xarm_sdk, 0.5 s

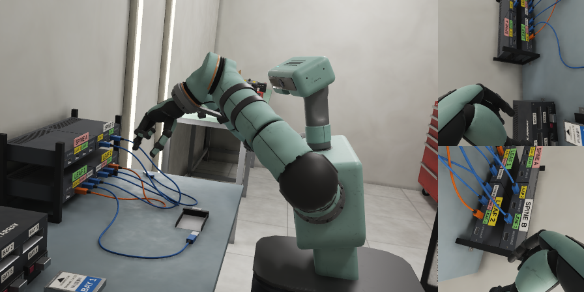R 606 -391 224, 48 -51 -71, 73 68 0, 27, tips 13 12 105, 12 66 105, 5 37 62. L 447 344 315, 28 41 -87, -82 57 0, 26, tips 13 -13 104, 13 -66 106, 5 -37 63. Base. Camera 204 1256 561, 10 -97 -23, -98 -13 11
right.set_servo_cartesian([606.5, -391.3, 224.1, 179.8, 44.5, 133.0])
right.set_gripper_position(281)
right.move_thumb(12.5, 12.1, 104.6)
right.move_index(12.5, 66.2, 105.2)
right.move_middle(5.1, 36.6, 62.5)
left.set_servo_cartesian([447.0, 343.7, 314.5, 179.8, 30.0, -124.9])
left.set_gripper_position(275)
left.move_thumb(12.7, -12.7, 104.3)
left.move_index(12.9, -66.0, 105.6)
left.move_middle(5.2, -36.7, 62.8)
base.move(0.0, 0.0, 0.0)

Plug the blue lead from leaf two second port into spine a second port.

right.set_servo_cartesian([602.2, -415.6, 224.1, 179.9, 44.7, 131.4])
right.set_gripper_position(275)
right.move_thumb(12.7, 12.2, 104.6)
right.move_index(12.6, 65.8, 105.1)
right.move_middle(5.1, 36.6, 62.6)
left.set_servo_cartesian([446.9, 343.5, 314.8, 179.9, 29.9, -124.9])
left.set_gripper_position(272)
left.move_thumb(12.8, -12.6, 104.3)
left.move_index(12.8, -65.6, 105.5)
left.move_middle(5.2, -36.7, 62.4)
